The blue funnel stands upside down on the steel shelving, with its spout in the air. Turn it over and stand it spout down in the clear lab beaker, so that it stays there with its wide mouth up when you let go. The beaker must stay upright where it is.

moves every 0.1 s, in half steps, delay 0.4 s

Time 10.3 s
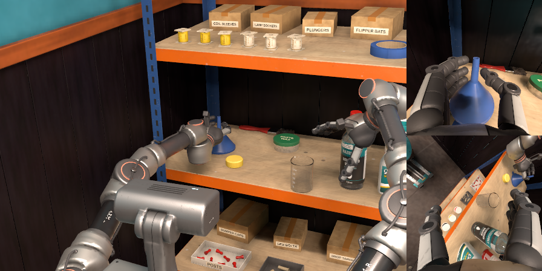C523 R579659587445574538475442578126t500425645i523574647m500574647r477574647e594648487 L503684709528500596596500472019t500519645i523483647m500483647r477483647e439674584

Lt500494498i500501499m500502499r500503499
Lt500489496i500502498m500504498r500505499
Lt500486494i500504497m500506498r500507498
Li500506498
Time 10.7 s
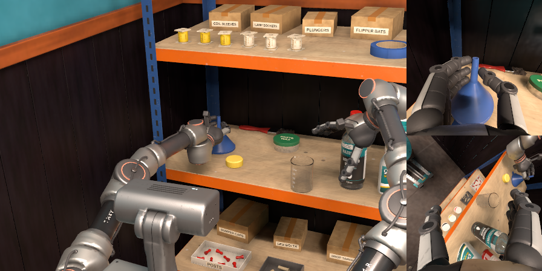C523 R579659587445574538476442578126t500425645i523574647m500574647r477574647e594648487 L503684709528500596596500472014t500518646i523487647m500486647r477484646e439674584

L502496499t500489495r500507498
R501500502498504507500 L504476499
R499500503499510513500e519520495 L504454494500502496500
R500498504499514520500 L511438483495508481500
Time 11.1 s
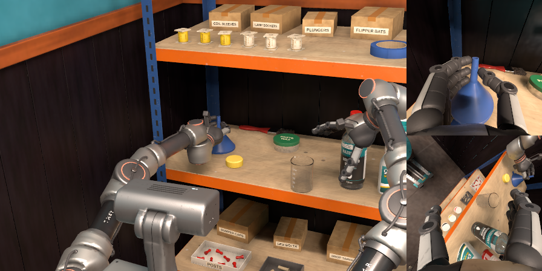C523 R579659587445574538476442578126t500425645i523574647m500574647r477574647e594648487 L503684708528500596596500472011t500515645i523486646m500486646r477485646e439674584

R500496506497518525500e524524491 L519430471488512464500
R497494508497516525500 L524438463482516453500
R495494510498514522500e518522495 L525452458480520448500
R496496512497514520500e517524500 L528464455477522445500e456482502
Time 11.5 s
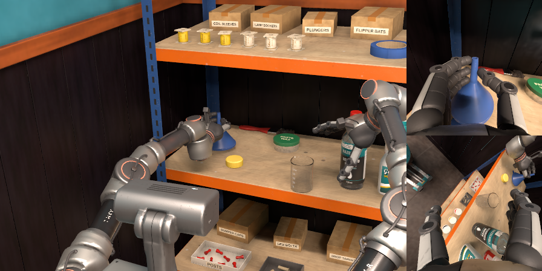C523 R579659588441570541486441580126t500425645i523574647m500574647r477574647e597651486 L505676707531500595595494469011t500515645i523486647m500486647r477485647e438671584

R496496512495512521500e516526502 L530470454473522446500
R498496511497510520500 L531476452472524449500
R498496511496510519500 L533482451470524449500
R494496513496510519500 L533488451469524452500
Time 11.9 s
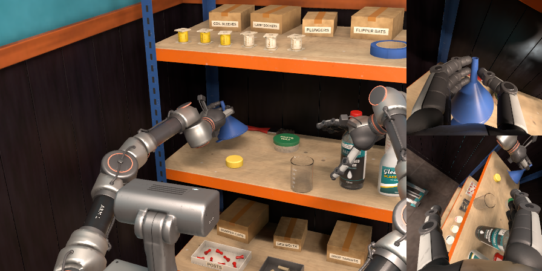C523 R578658589436561546503442581126t500425645i523574647m500574647r477574647e601656485 L510665699541500591583459462011t500515645i523486647m500486647r477485647e429665584

R494496513496510519500e510526503 L530492450467524453500
R496496512498508518500 L532494449465526454500
R498496511498508516500 L534498448462528457500
R496494512496508517500 L532500449461528459500
